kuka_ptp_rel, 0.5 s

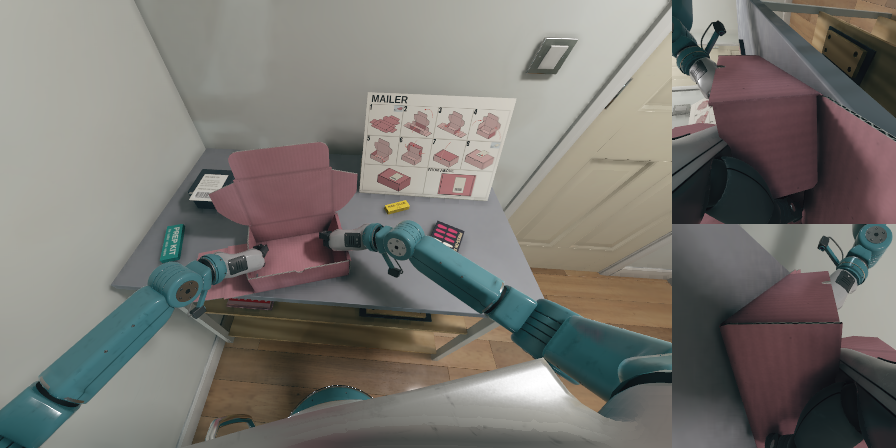R joints 23 29 -39 97 49 -34 -72, 518 -95 25, 70 5 -71, 4 99 11, 20, tips 11 32 123, 20 68 125, 4 67 124. L joints 24 36 -43 99 46 -30 -71, 513 134 20, 74 1 -67, -1 100 -1, 0, tips 13 -39 124, 21 -50 125, 3 -51 123. Torso joints 332. Base. Camera 129 -14 581, 61 -12 -78, -19 -98 0

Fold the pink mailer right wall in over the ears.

R: PTP_REL {A1 0.96, A2 0.36, A3 1.13, A4 3.56, A5 -1.38, A6 -5.11, A7 4.04}
R: GRIP(0.0)
R: SET_thumb({thumb_x 0.5, thumb_y 8.1, thumb_z -4.8})
R: SET_index({index_x -0.3, index_y -3.8, index_z -2.0})
R: SET_middle({middle_x 0.0, middle_y -3.4, middle_z -0.7})
L: PTP_REL {A1 -0.29, A2 0.22, A3 0.06, A4 0.26, A5 -0.04, A6 0.22, A7 0.02}
